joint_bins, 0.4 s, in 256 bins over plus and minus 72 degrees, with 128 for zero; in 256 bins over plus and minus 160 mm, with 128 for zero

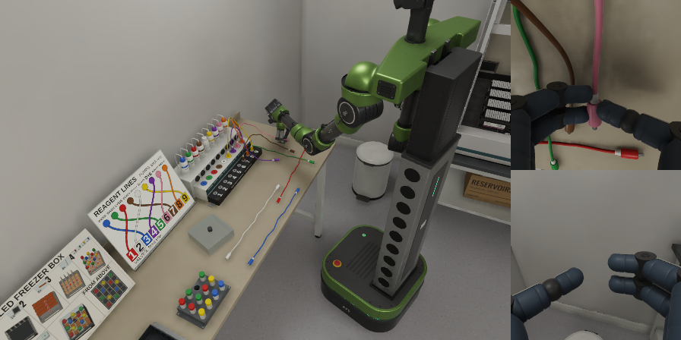R joints 76 -16 106 83 -58 3, 328 -639 930, 53 -84 -6, -84 -54 8, 22, tips 0 -20 130, 12 19 131, -12 19 131. L joints -15 32 63 32 -85 121, 622 26 828, -15 9 -98, 22 -97 -12, 3, tips 0 9 124, 12 -11 130, -12 -12 131. Torso joints 616. Base. Camera -507 1256 2121, 56 -49 -67, -71 -70 -7

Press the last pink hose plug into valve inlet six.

128 128 128 128 128 128 45 128 128 128 128 128 128 128 128 128 128 128 129 128 127 129 0 128 128 128 128 128 128 128 128 128 128 128 128 128
